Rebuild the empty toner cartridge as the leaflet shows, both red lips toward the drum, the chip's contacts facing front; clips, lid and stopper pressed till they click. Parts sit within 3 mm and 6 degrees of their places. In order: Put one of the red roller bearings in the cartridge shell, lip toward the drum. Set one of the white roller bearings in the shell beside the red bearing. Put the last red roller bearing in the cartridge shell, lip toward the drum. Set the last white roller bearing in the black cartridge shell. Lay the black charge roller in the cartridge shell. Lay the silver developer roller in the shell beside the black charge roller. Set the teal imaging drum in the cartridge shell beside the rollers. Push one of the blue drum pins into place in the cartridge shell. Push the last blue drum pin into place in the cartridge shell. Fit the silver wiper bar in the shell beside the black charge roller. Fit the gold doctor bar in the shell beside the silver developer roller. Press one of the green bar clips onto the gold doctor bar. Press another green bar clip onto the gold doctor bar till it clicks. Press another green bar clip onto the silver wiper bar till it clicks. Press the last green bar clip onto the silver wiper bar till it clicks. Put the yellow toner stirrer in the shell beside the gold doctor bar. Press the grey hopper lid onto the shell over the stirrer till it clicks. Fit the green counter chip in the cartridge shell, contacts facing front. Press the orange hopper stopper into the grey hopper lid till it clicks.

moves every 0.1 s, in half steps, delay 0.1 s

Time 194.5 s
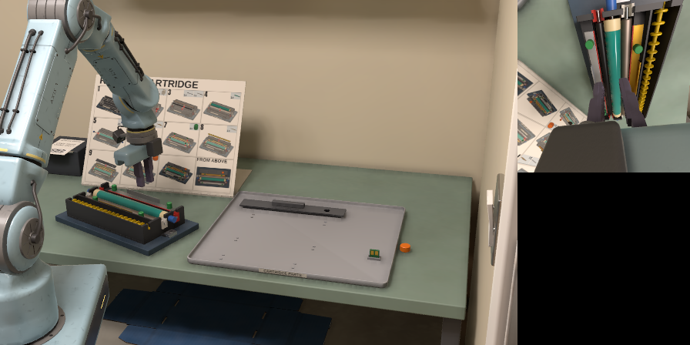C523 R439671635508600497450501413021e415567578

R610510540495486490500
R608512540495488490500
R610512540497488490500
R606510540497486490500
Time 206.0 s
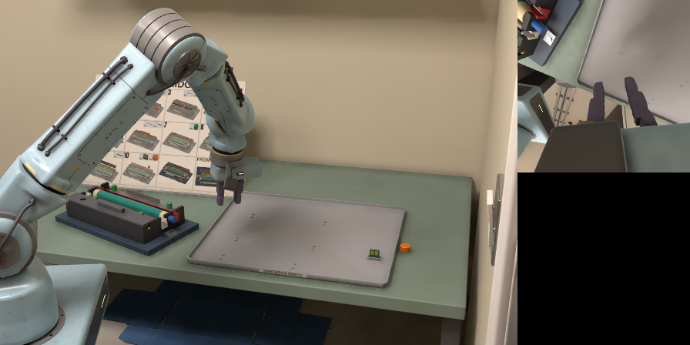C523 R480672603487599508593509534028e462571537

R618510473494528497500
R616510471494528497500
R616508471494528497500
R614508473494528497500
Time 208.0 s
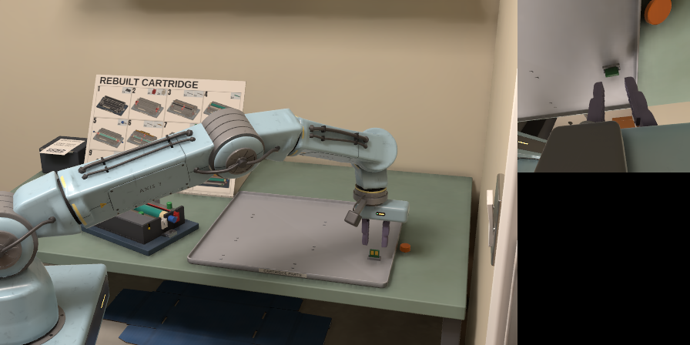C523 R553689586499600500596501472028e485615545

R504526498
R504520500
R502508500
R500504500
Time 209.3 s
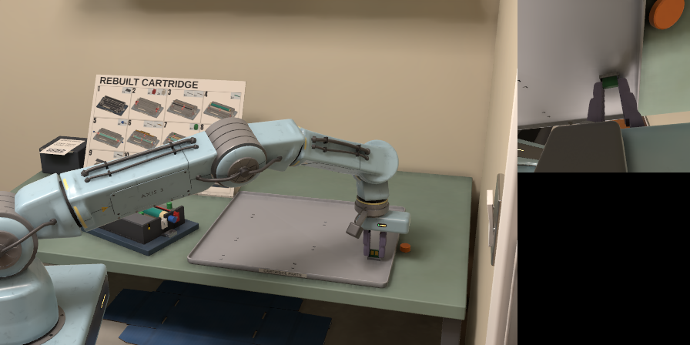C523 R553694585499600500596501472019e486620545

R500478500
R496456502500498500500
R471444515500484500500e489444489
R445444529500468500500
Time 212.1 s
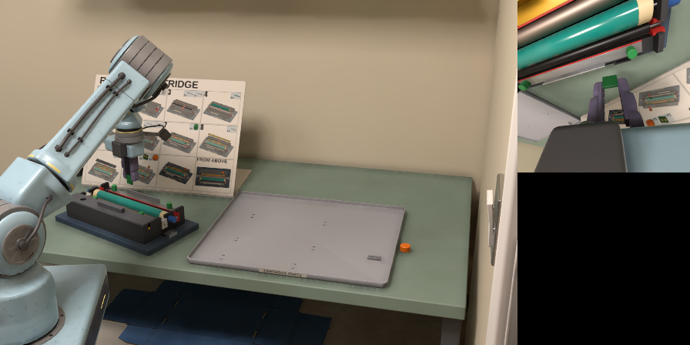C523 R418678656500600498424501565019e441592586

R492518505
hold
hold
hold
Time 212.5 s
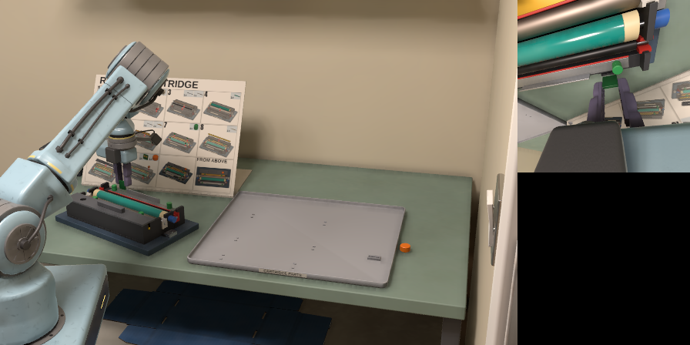C523 R415682658500600499420500560019e440595589

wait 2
R500502498500500502500
R498504498
R498508500
R500510500
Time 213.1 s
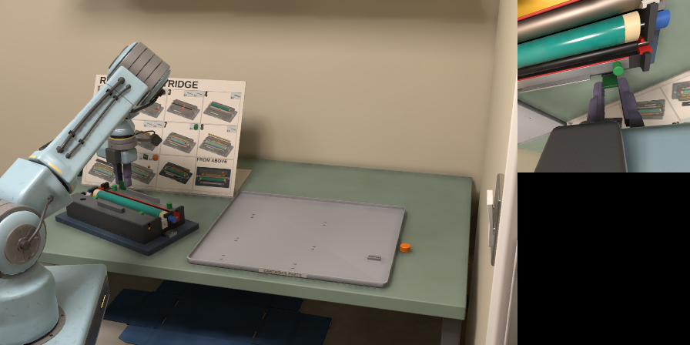C523 R415683658499600499420499560019e440595589

R502510500
R500510500
R498510500
R500510500
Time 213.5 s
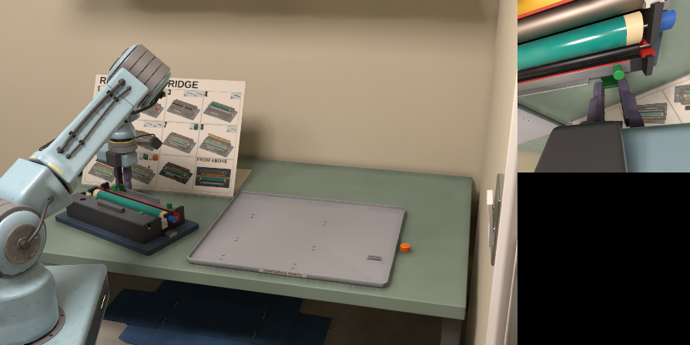C523 R415685658499600499420500560019e440596589

R500510500
R500510500
hold
hold
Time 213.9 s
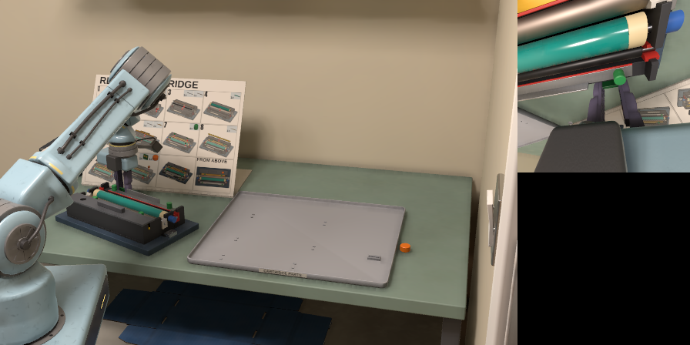C523 R415687658499600499420500560019e441597590

R500502500500498500510
R500502500500498500505
R500500500500500500500
hold
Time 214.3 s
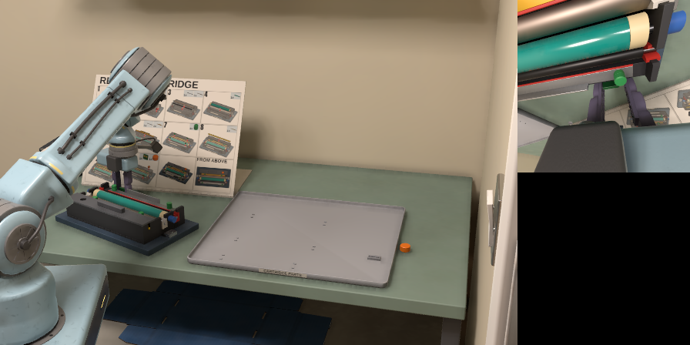C523 R415687658499600499419500559024e441598590

hold
hold
R500484500
R504466498
R517450492500504498500
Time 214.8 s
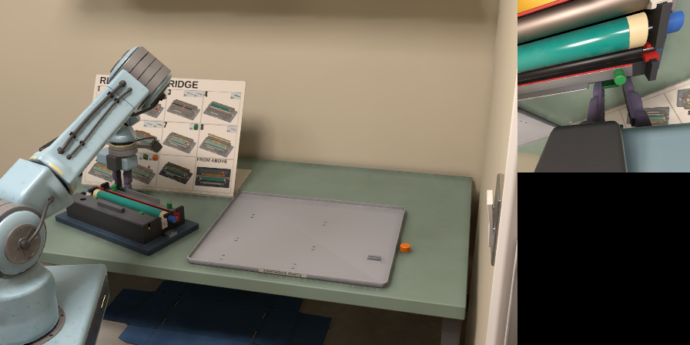C523 R415685658499600499420500559024e440595589

R536444482498508496506
R571454469497516492500
R600476458497522488500e534470455
R616492453499524486500e540478452
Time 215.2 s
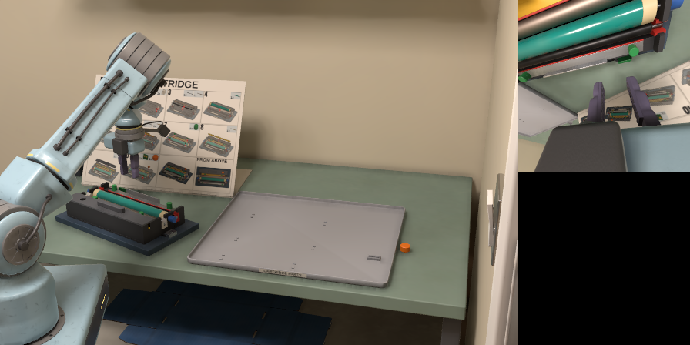C523 R426675653503600498425504566030e445587581

R622500448499526486500
R618502450499526486500
R618504450499524486500
R620506450500524484500
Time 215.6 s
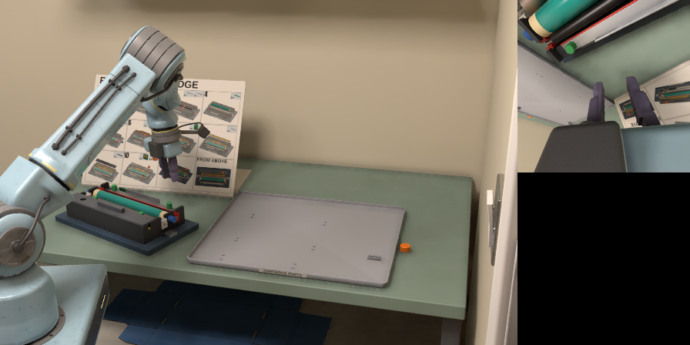C523 R453675642513599495440512579030e452584571

R620504450500526484500
R618504450501524486500e531500467
R620504450502524484500e533504467
R620506448504524483500
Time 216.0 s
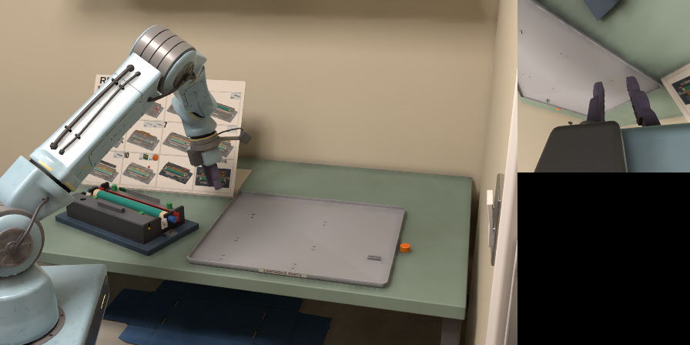C523 R479676631523597493458517589030e459584564

R618504450504524483500
R620504450504524483500
R618504450504524483500
R618504450504524483500
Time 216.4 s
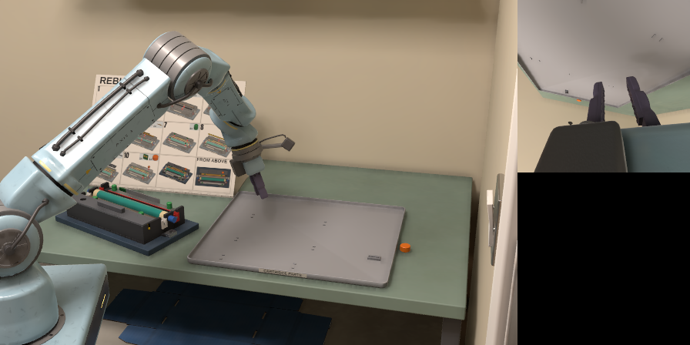C523 R506677620533594490478518596030e464586558

R616504451506522483500
R616504453506522483500e534532477
R620502450508522483500
R620504450508522483500
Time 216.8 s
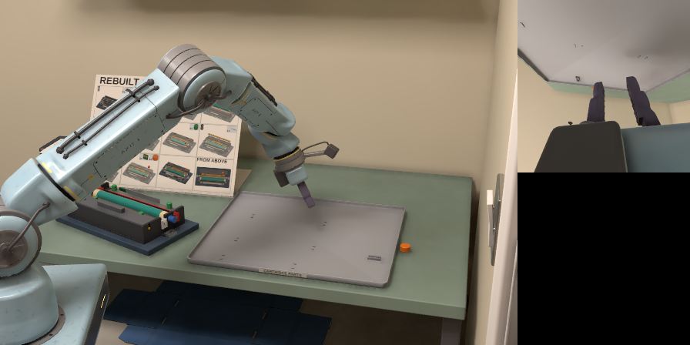C523 R532678609543590488497515599030e472593554

R616504453508522483500
R618506452508522483500
R618508450510520483500
R604512458508518483500
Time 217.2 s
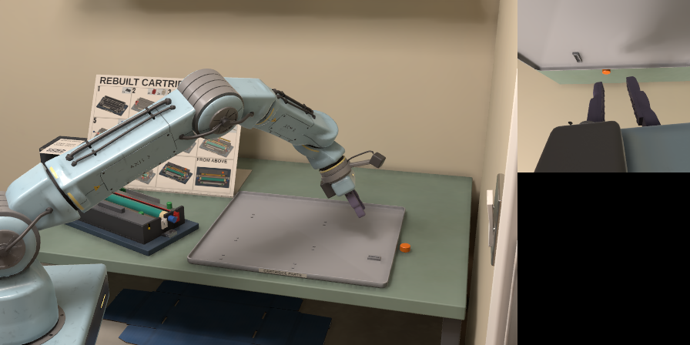C523 R558679598551585485515508598030e479605552

R587520465507514485500
R554528481505508491500
R525528492504504496500
R508518499
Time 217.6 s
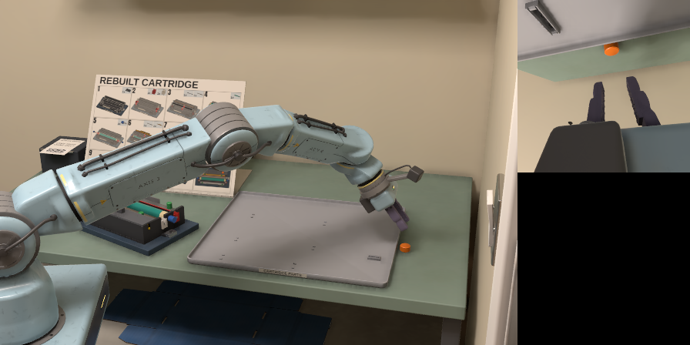C523 R573683591556581484525502597030e483616552

R502508502
hold
hold
hold
hold
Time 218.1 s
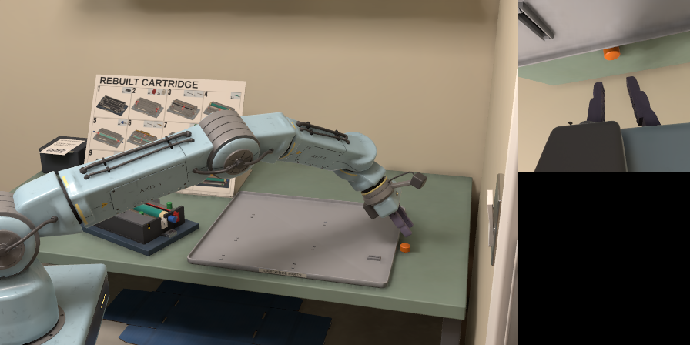C523 R575686591557581484525501597030e483618552

R500518502
R501534506502500498500
R501540506
R500532504
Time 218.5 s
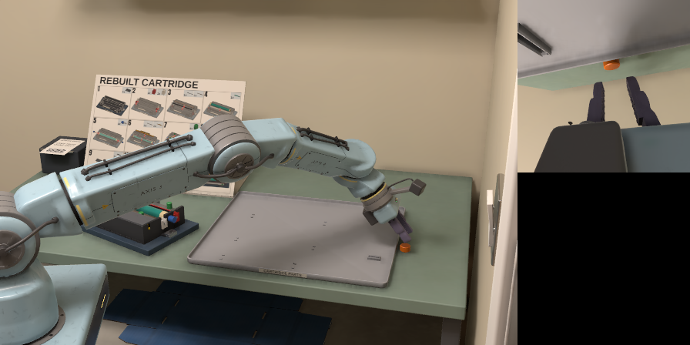C523 R575690592558580485525500597030e483621553

R502526504
R501520506
R500510504
hold
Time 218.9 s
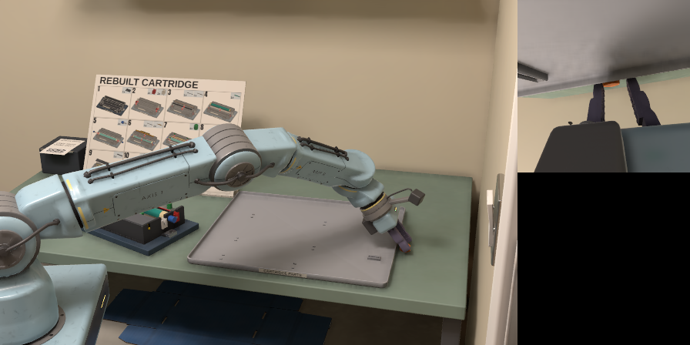C523 R575695593558580485526500597030e484626554

hold
R500500500500498500470
hold
hold
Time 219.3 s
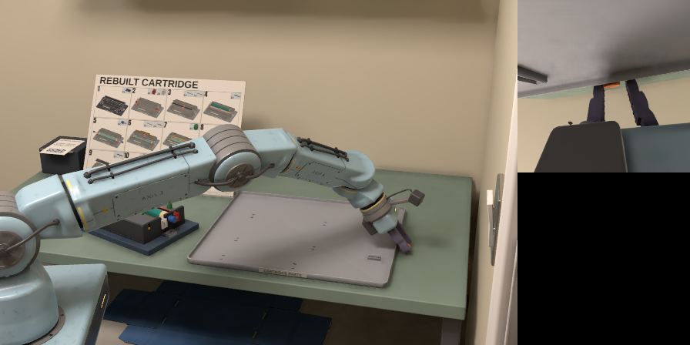C523 R575696592558580485525500597021e484626554

hold
hold
hold
hold
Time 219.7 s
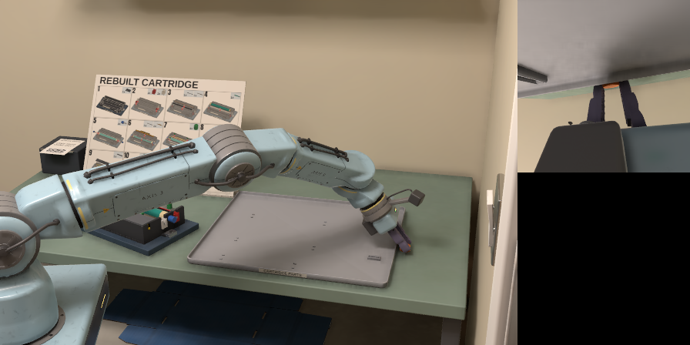C523 R575696592558580485525500597020e484626554

hold
R500476500
R494454501e499466490
R468442505500502500500e491434487
R439444512
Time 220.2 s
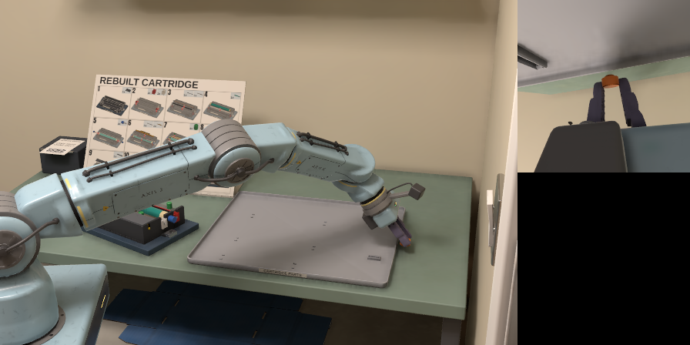C523 R574689593558580485525500597020e483618552

R412454521
R398474524500502502500
R390486525498504502500
R380490526e453430517
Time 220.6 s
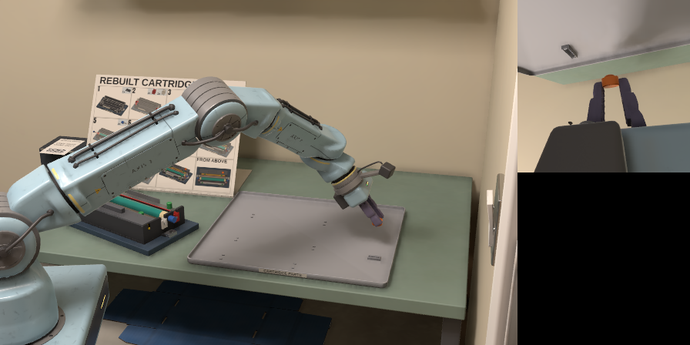C523 R557681596558580485526500597020e477601552

R378494526500504500500e454438519
R376496528e450444523
R376494530500504502500e448452527
R380496528e450460527
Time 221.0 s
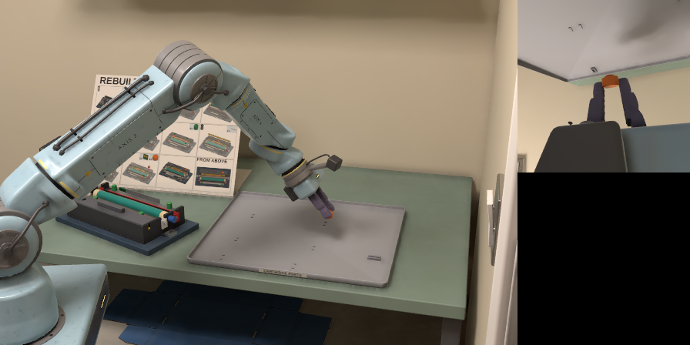C523 R530679602558580484527500596020e466586557

R376494528498504500500e448464527
R374494528
R376494528500502500500
R380494528500504502500
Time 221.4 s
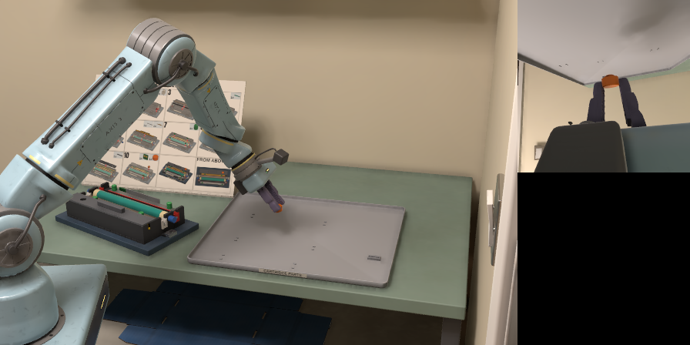C523 R503677608557580482530501596020e454578563

R376494530
R376494530
R378494528500502500500
R378494528500504500500e453494531
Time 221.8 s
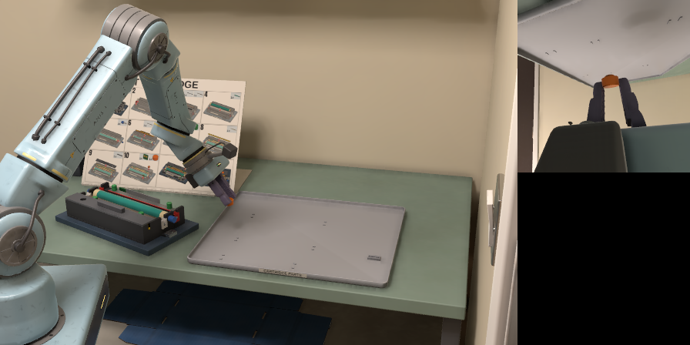C523 R473675615557580481531501595020e439572571

R378492528
R378494528498504500500
R380492528
R378494528
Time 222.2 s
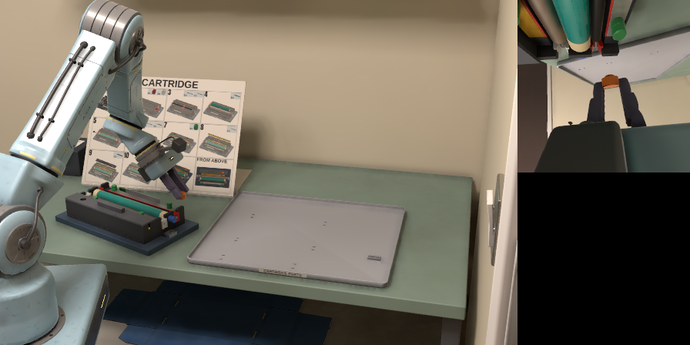C523 R446674621557580479534501594020e427572578

R380492528500502502500
R380494528
R382494527500504500500e445518535
R382496527e443522536
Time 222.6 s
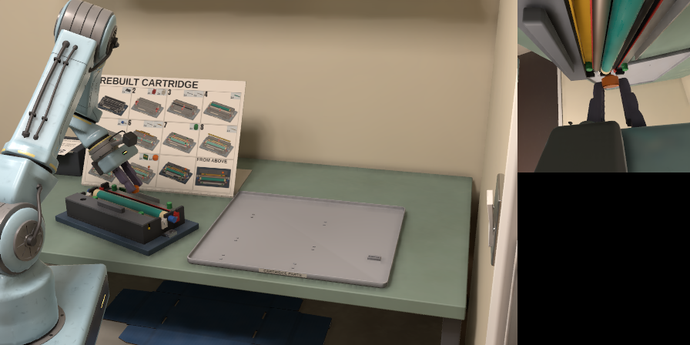C523 R419672627556580478535501594020e414574585

R392504524e443524536
R406510521500502500500e447528533
R437520514
R467528507
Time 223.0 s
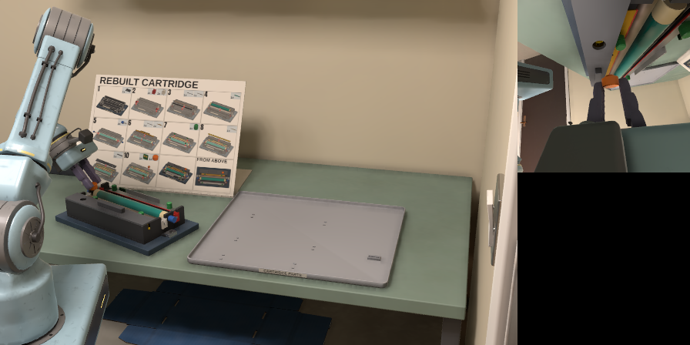C523 R398673631556580477537501593020e405578591

R488520503
hold
hold
R502506500
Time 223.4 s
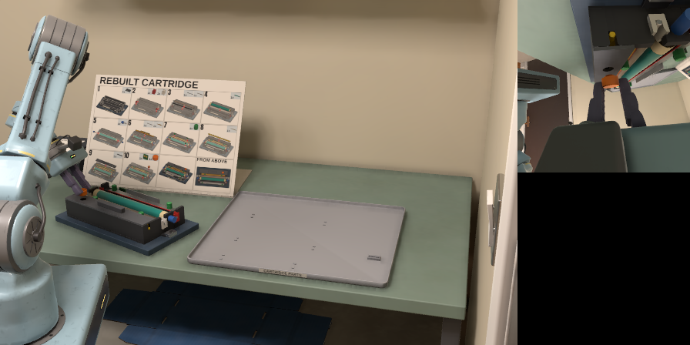C523 R394676632556580477537501593020e402582594

R502512500
R500512500
R500512500
R500514500
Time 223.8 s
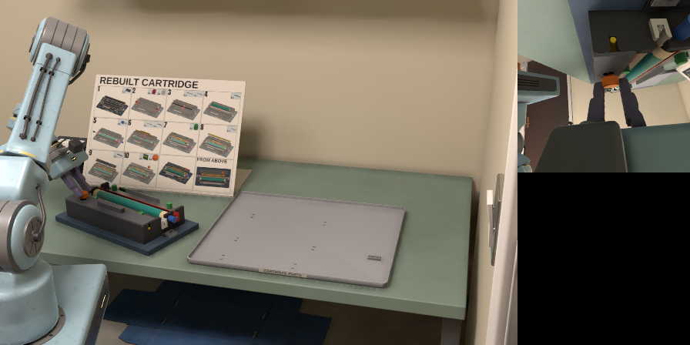C523 R394679632556580477537501593020e402583595

R500518500
R500522500
R500530500
hold
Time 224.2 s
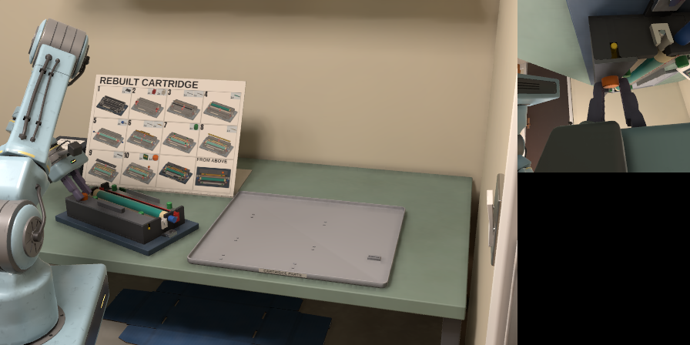C523 R394680632557579477537500593020e402584596

hold
R502514502
R502502500
R502500500
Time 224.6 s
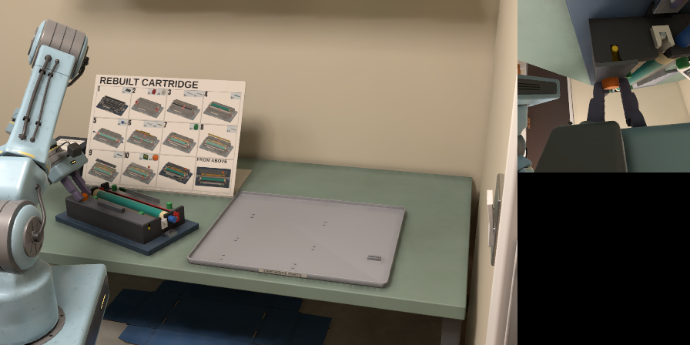C523 R394680632557579477537500593020e401584596

hold
hold
R500500500498500500510
R500500500498500500506
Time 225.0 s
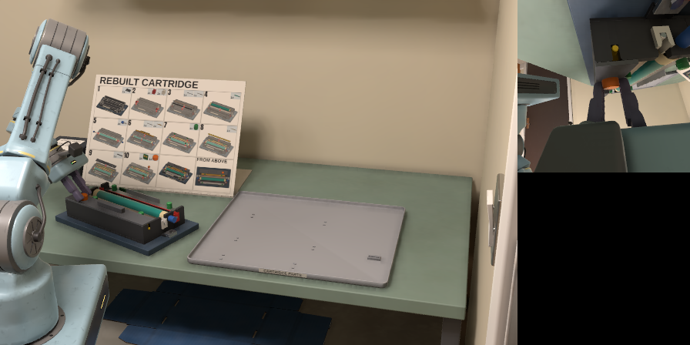C523 R394680632556579477537501593021e402584595

hold
hold
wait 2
R500488500
R502474500500500500540
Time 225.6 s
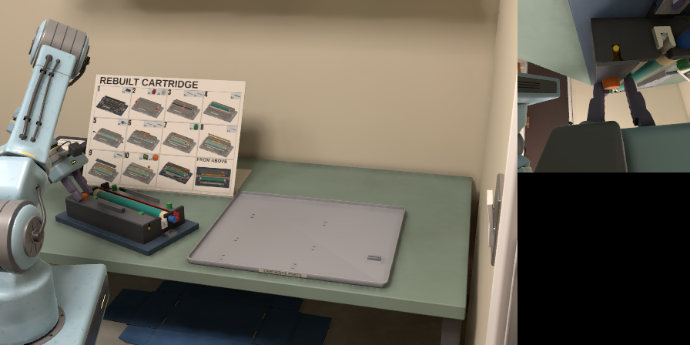C523 R394680632556579476537502593026e402583595

R502458500502500502540
R506450499502500504540
R520446496505500514533
R536446495508500523500
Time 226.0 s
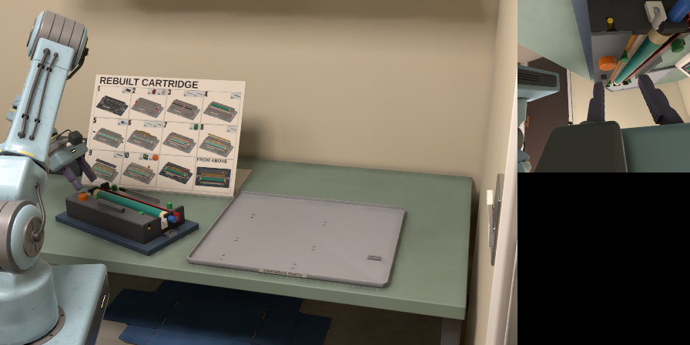C523 R395671632554581478537501593059e405576589

R548442493513500529500e574448435
R548442493513500531500
R548444493513500531500
R544446496513500529500
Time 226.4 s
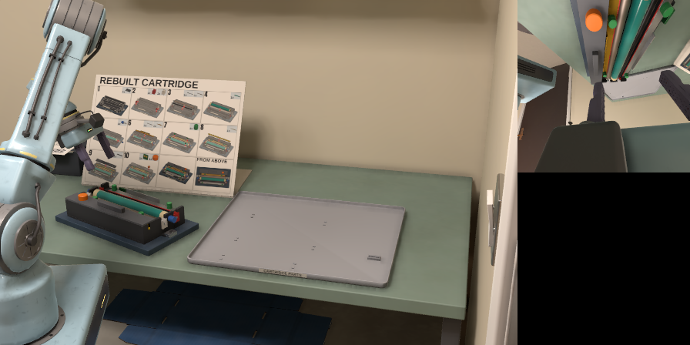C523 R405658631534593486537501593072e420565574

R532460497508500523500
R522474498506500516500
R512488499503500508500
hold
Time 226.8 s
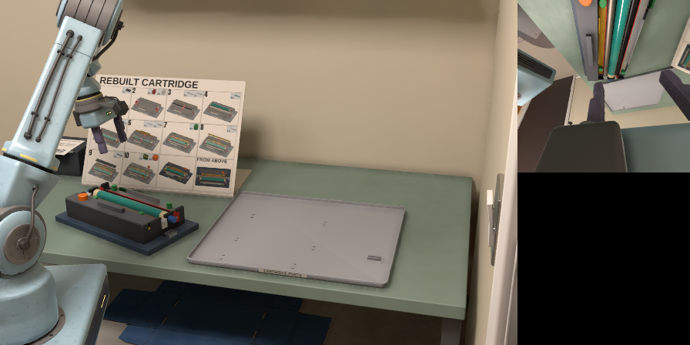C523 R412650630520598492537500593072e426561566

R500500500
hold
hold
hold
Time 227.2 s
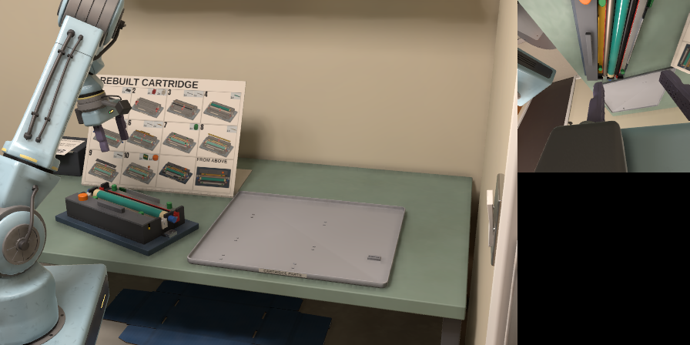C523 R412649630519598492536500593072e426561566

hold
hold
hold
hold
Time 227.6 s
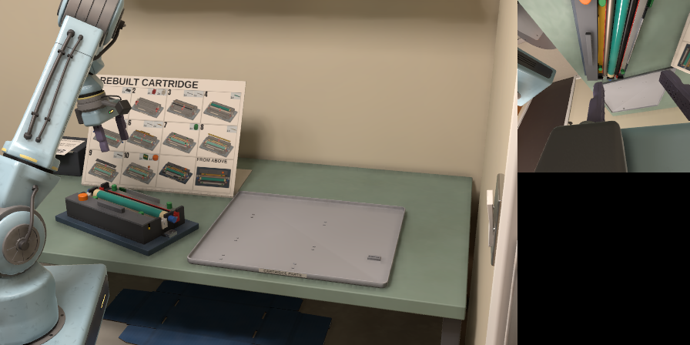C523 R412650630519598492537500593072e426561566

done
